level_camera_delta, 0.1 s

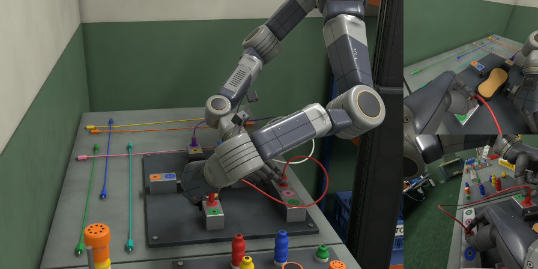R 186 527 1014, 78 60 -15, -21 3 -98, 0, tips 13 38 123, 17 59 126, 7 45 62, -10 43 56, -22 42 50. L 19 505 922, 27 77 58, 93 -5 -37, 0, tips 15 -38 125, 16 -56 125, 6 -44 68, -10 -41 61, -21 -40 55. Base. Camera 593, 0 38 93, 100 0 0

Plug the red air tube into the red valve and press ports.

R503507503501499500501t504529486i505467483m500500500r500500500l500500500 L500504498500500500500t500497499i500502499m500500500r500500500l500500500 B500500500
